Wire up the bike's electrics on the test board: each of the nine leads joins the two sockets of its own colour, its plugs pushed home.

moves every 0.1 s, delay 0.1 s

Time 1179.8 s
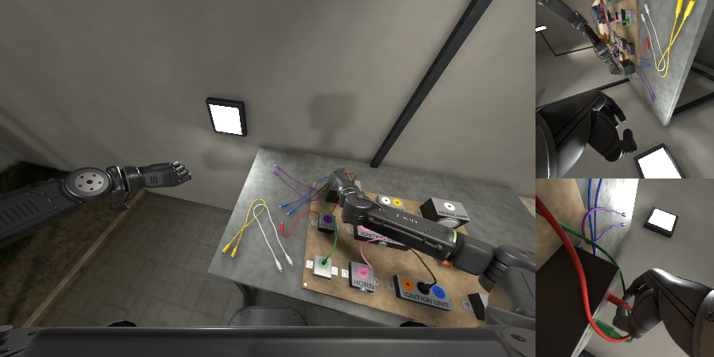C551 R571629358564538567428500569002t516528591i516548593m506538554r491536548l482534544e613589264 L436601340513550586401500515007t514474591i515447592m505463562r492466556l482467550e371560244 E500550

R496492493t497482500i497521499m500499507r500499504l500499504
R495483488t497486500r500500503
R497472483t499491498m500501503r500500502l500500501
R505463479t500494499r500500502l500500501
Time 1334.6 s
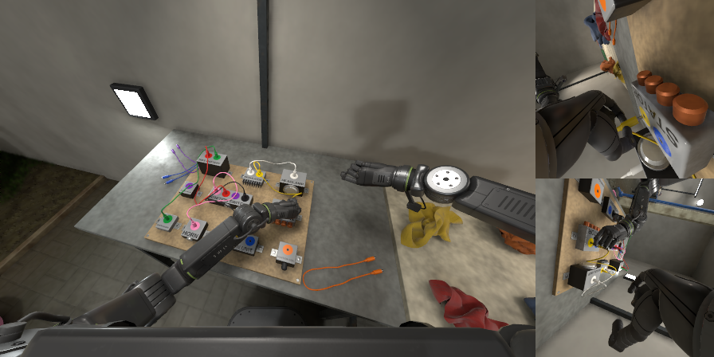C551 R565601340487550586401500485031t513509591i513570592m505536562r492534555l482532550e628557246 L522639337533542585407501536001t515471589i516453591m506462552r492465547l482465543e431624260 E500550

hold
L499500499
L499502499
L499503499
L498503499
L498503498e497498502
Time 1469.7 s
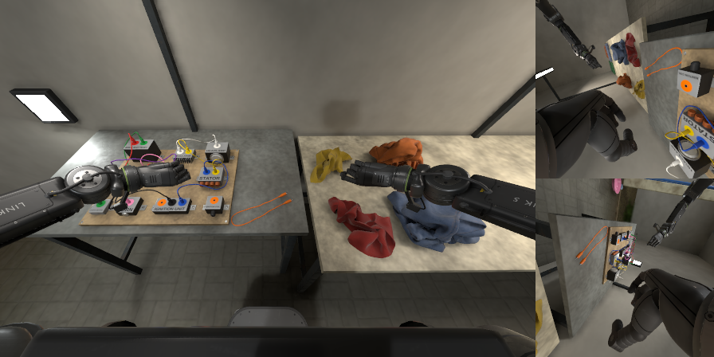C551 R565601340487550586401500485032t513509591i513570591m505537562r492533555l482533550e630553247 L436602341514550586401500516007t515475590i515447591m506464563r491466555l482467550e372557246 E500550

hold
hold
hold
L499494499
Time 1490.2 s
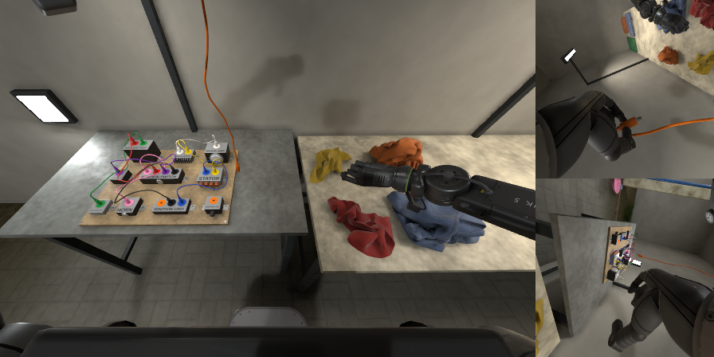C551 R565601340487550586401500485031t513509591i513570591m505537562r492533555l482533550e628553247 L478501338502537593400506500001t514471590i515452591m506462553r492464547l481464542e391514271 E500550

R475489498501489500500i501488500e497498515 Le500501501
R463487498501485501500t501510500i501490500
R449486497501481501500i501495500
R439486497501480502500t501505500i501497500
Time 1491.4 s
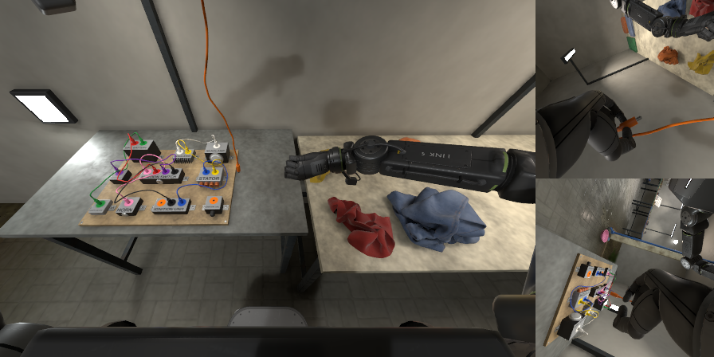C551 R510594339440547565426498433003t515528589i515550590m505536562r492534554l482533549e608551288 L478501338502537593400506500001t514471590i515452591m506462553r492464547l481464542e391514271 E500550

R437507506501482502500r500500501
R445507509501484502500i500501500
R458505510500488501500
R470503510
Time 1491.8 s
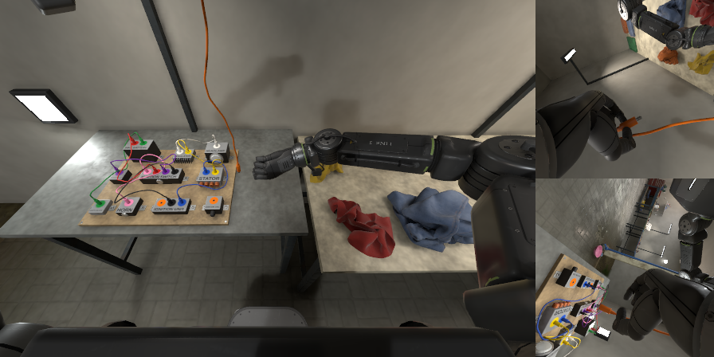C551 R489597340427545551441497419008t514525591i515554592m505536562r492533556l482533550e592556300 L478501338502537593400506500001t514471590i515452591m506462553r492464547l481464542e392514271 E500550

R483501507
hold
hold
hold
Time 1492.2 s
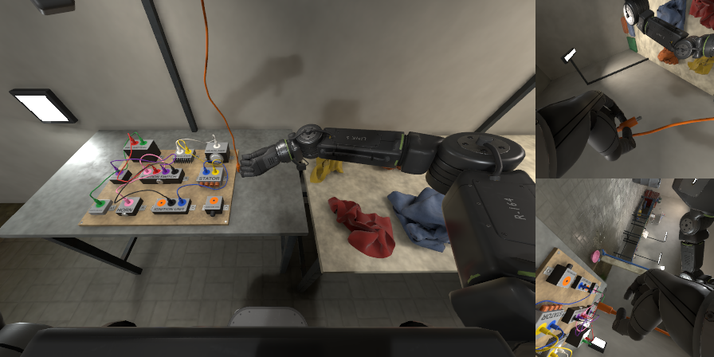C551 R483597343425546548445496417008t514525591i515554592m505536562r492533556l482533550e587557303 L478501337503537593400506500001t514471590i515452591m506462553r492464547l481464542e392514271 E500550

hold
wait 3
R502500498
hold
hold
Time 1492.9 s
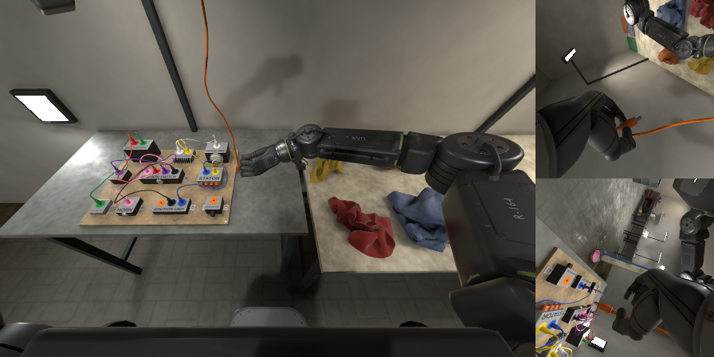C551 R483598343425545548444497417008t514525591i515554592m505536562r492533556l482533550e588557303 L478501338503537593400506500001t514471590i515452591m506462553r492464547l481464542e392514271 E500550

hold
hold
R499504501
R497509502501500501500 Lt502493497
R493513505
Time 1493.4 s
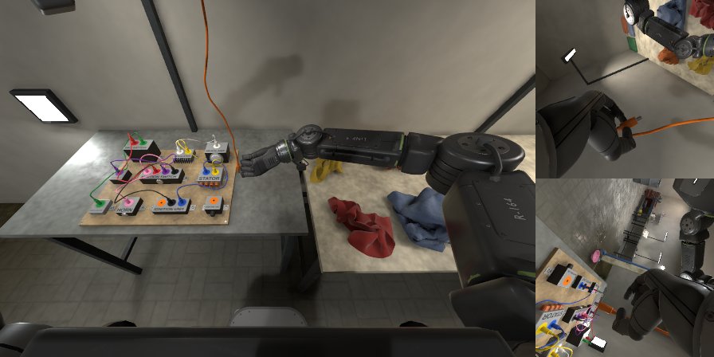C551 R483598343425545548444497417008t514525591i515554592m505536562r492533556l482533550e587558303 L478501338503537593400506500001t515471590i515452591m506462553r492464547l481464542e392514271 E500550

R490514507501499501500
R486510509
R485506509501500500500
R487502508
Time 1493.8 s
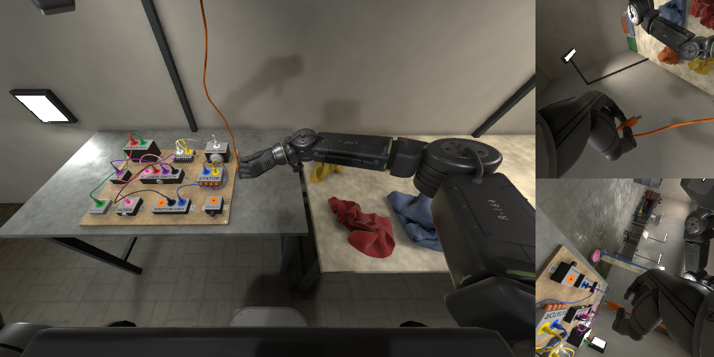C551 R479603346424544548445497416008t514525591i515554592m505536562r492533556l482533550e582562305 L478501338502537593400506500001t516471590i515452591m506462553r492464547l481464542e391514271 E500550

R490500506
hold
hold
hold
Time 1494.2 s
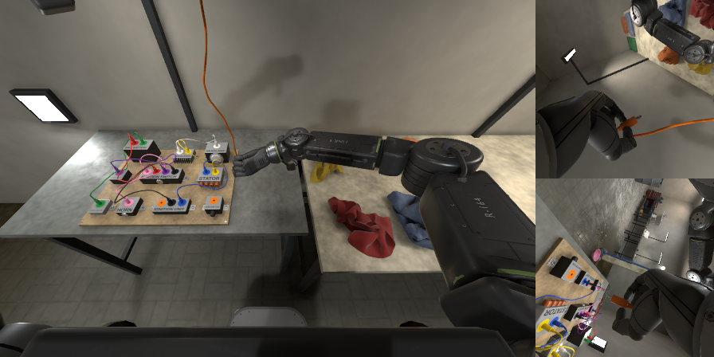C551 R476603348425544549445497417008t514525591i515554592m505536562r492533556l482533550e579562306 L478501337503537593400506500001t516471590i515452591m506462553r492464547l481464542e392514271 E500550

hold
Rt500505500i500495500 L500500499
L499500499
Ri501495500
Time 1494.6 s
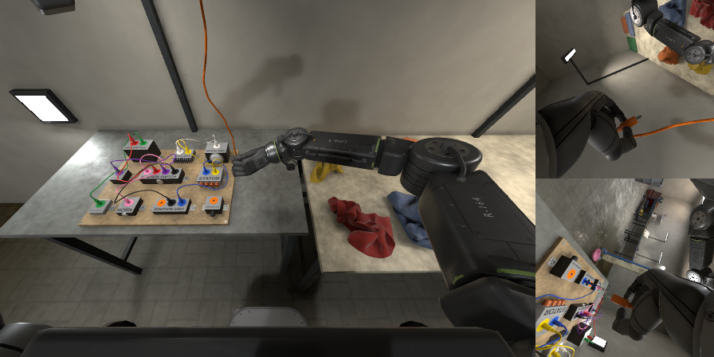C551 R476603348425544549445497417005t514527591i515552592m505536562r492533556l482533550e579562306 L478501338503537593400506500001t516471590i515452591m506462553r492464547l481464542e391514271 E500550

Rt500499500 L499499499
Rt501503497i501494496m500500499r500500499l500500499
Rt502510494i502489493m500500497r500500498l500500498
Rt502515491i503486491r500500497
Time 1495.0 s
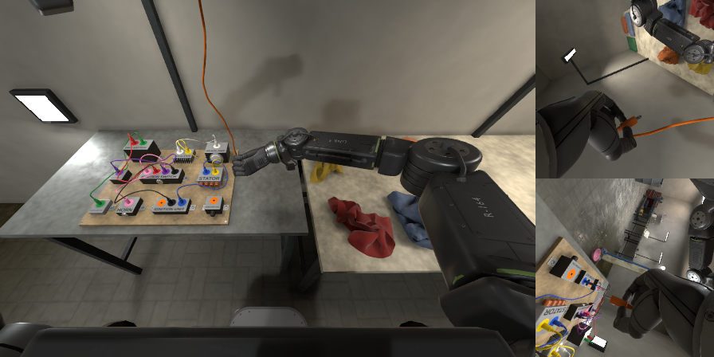C551 R476603348425544549445497417002t515528590i515548591m505536562r492533555l482533550e579562306 L477501338503537593400506500001t516471590i515452591m506462553r492464547l481464542e391514270 E500550

Rm500500497l501500498 L500500499
R500497499t502515492i503486493m500500497r500500498l501500498 L493502502
R500494499i503486492r500500498 L483504507
R500489499m500500497r500500498l500500498 L466509514
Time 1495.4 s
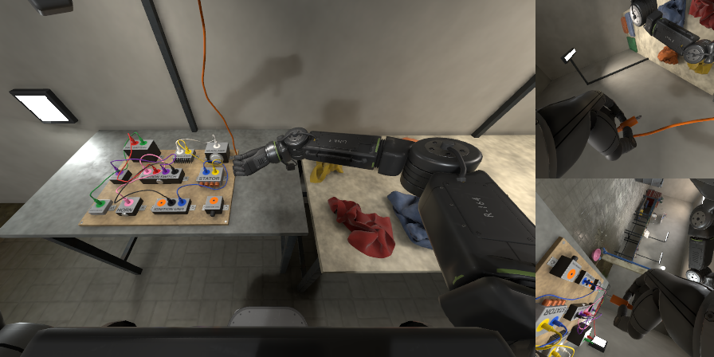C551 R476603348425544549445497417000t515529590i515548591m505536558r492533552l483533547e579562306 L476502338503537593400506500001t516471590i515452591m506462553r492464547l481464542e390516270 E500550

R500486499r500500498l500500498 L453512520e480525490
R500485499 L449514522
R500487498m500500498r500500498l500500498 L453512520
R501491498 L469508513
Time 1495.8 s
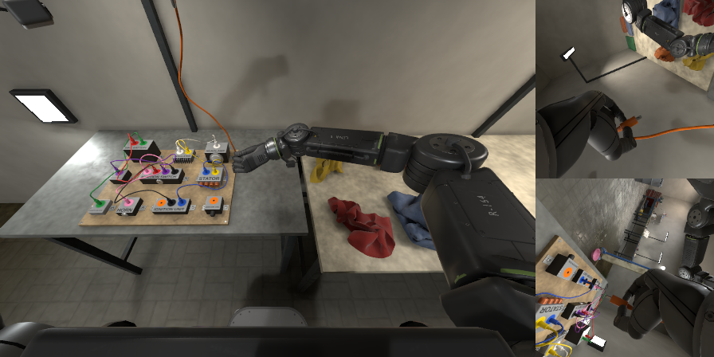C551 R476599348425544549445497417000t515529590i515547591m505536555r492533550l482533545e580559306 L462506345503537593400506501001t516471590i515452591m506462553r492464547l481464542e384524267 E500550

R502494499
Rm500501499r500501499l500501499
hold
hold
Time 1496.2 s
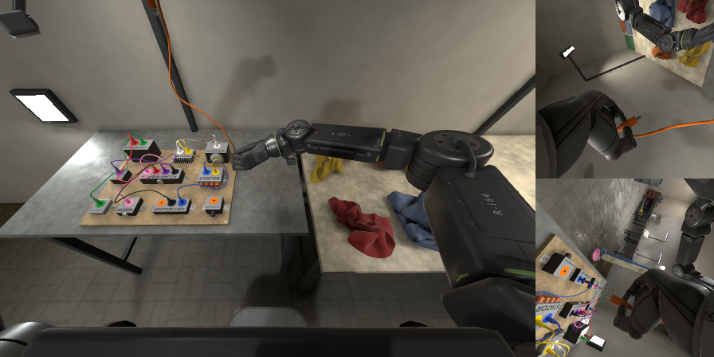C551 R476597348425544549445497417001t515529590i515547591m505537554r492534548l482534544e580558306 L456507348503537593400506501001t516471590i515452591m506462553r492464547l481464542e383526266 E500550

hold
Rr499501499l500501499
hold
L503499498
hold
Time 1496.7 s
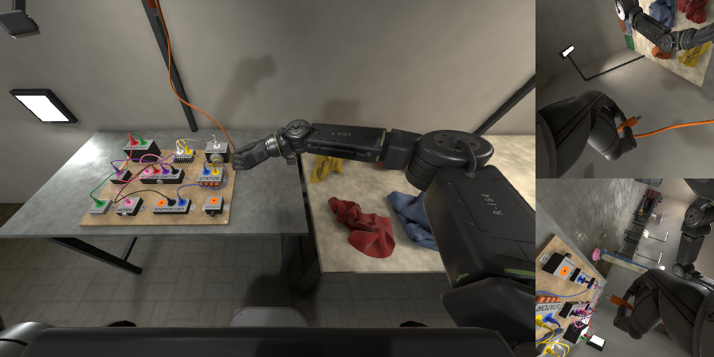C551 R476597348425544549445497417001t515529590i515547591m505537553r491535547l482535543e580558306 L456507348503537593400506500001t516471590i515452591m506462553r492464547l481464542e383526266 E500550

Rm500500499r500501500
Lt500494497
hold
hold
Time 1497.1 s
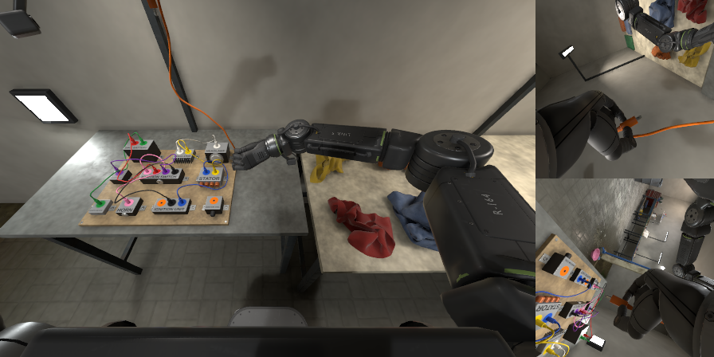C551 R476597348425544549445497417001t515529590i515547591m505537552r491536547l482535543e580558306 L456507348503537593400506500001t515471590i515452591m506462553r492464547l481464542e383526266 E500550

B501503503
B502512510
B504526521
B506539532
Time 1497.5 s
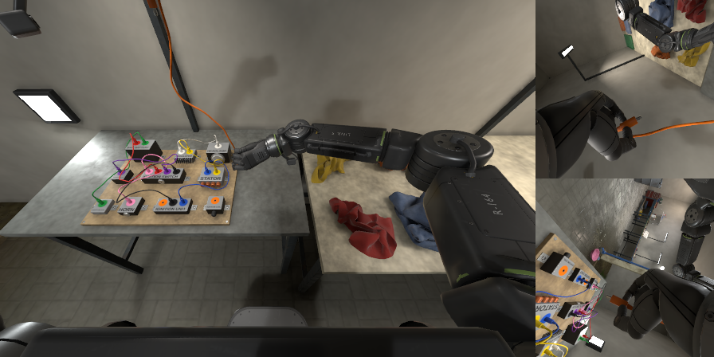C551 R475597348424544549445497417001t515529590i515547591m505537552r491536547l482535543e575559308 L456507348502537593400505500001t515471590i515452591m506462553r492464547l481464542e378526266 E500550

B508548540
B509554545
B509556547
B508554546
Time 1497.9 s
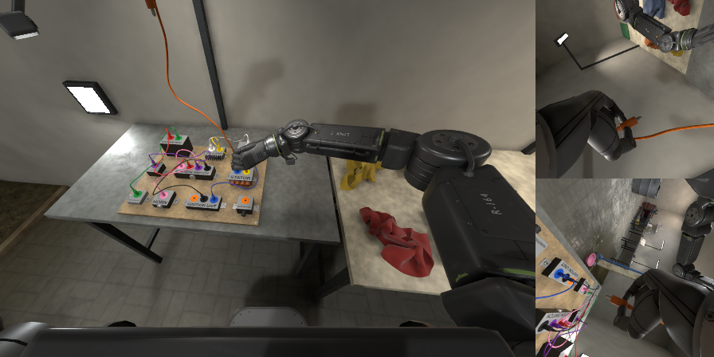C551 R476597348425544549445497417001t515529590i515547591m505537552r491536547l482535543e576558308 L456508348503537593400506500001t515471590i515452591m506462553r492464547l481464542e379526264 E500550

B507548541
B506539533
B505528523
B502514512
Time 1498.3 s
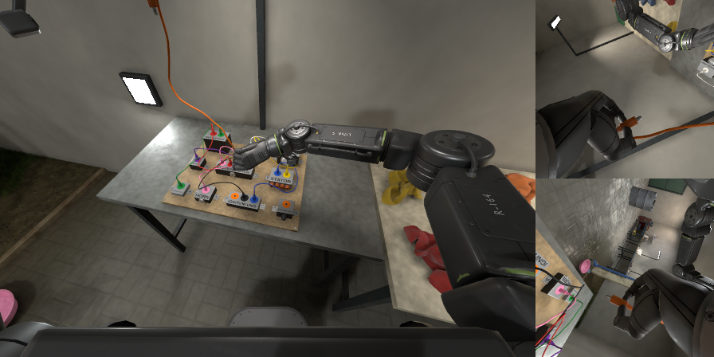C551 R477597348425544549445498417001t515529590i515547591m505537552r491536547l482535543e581558307 L457507347503537593400506500001t515471590i515452591m506462553r492464547l481464542e383526266 E500550

hold
hold
hold
hold
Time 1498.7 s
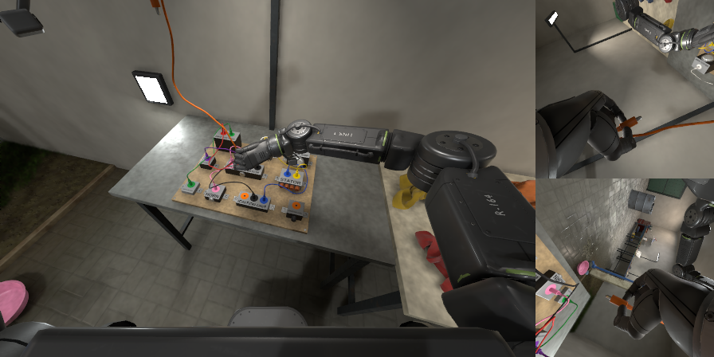C551 R476597348424544549445497417001t515529590i515547591m505537552r491536547l482535543e580559306 L457507348503537593400506500001t515471590i515452591m506462553r492464547l481464542e382526267 E500550

hold
hold
hold
L504499498
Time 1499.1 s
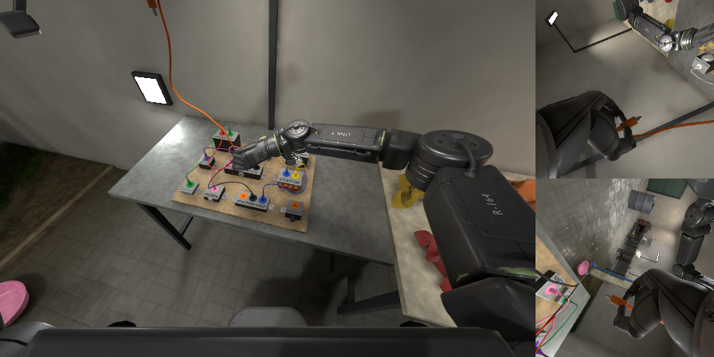C551 R476597348425544549445497417001t515529590i515547591m505537552r491536547l482535543e581558306 L456508348503537593400506500001t515471590i515452591m506462553r492464547l481464542e383526266 E500550

hold
hold
hold
hold
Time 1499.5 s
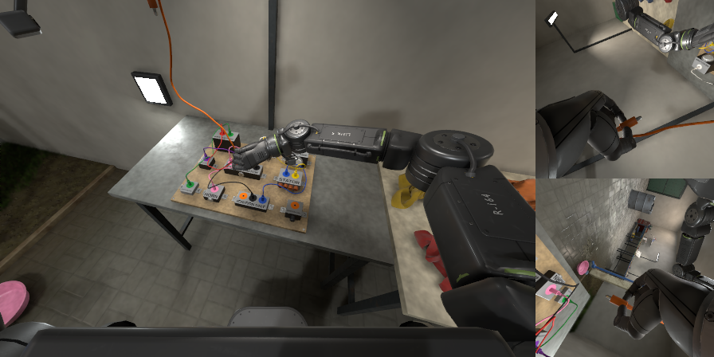C551 R476597348425544549445497417001t515529590i515547591m505537552r491536547l482535543e580559306 L456507348503537593400506500001t515471590i515452591m506462553r492464547l481464542e382526266 E500550

R503498498500501500500 L492501500
R506497496500503501500 L484505502
R509497495500505501500 L478517501500502500500
R511498494501506501500 L477531499500504500500
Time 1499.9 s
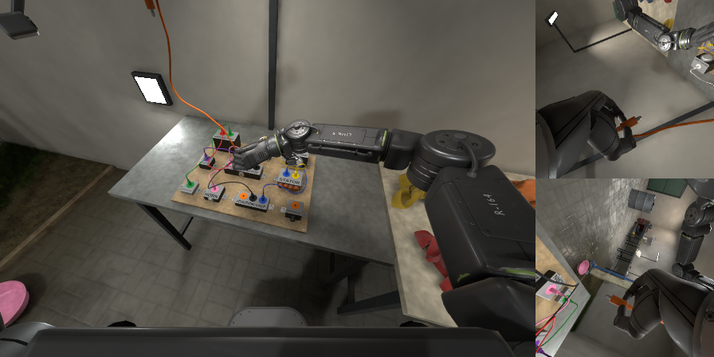C551 R477596348425544550443497418001t515529590i515547591m505537552r491536547l482535543e582558305 L453509348503537593400506500001t515471590i515452591m506462553r492464547l481464542e381529265 E500550

R515499493501507501500 L484548494500505500500
R520501492501508501500 L491560490500506500500
R525503490501510501500 L499566487500506500500
R529504489501511501500 L505568485500506501500t500493497i501507496
